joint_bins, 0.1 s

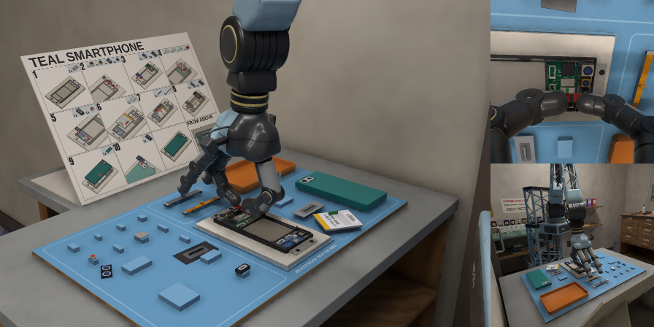R joints 37 32 -1 121 6 23 -22, 522 -343 903, 9 -2 -100, 93 -37 9, 7, tips 0 -17 158, 30 111 168, 0 14 160, -30 111 168. Torso joints 527. Camera 226 430 1308, 33 -87 -37, -94 -35 0

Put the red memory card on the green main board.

129 129 128 128 128 126 127 0 128 128 128 128 128 128 128 128 128 128 128 128 128
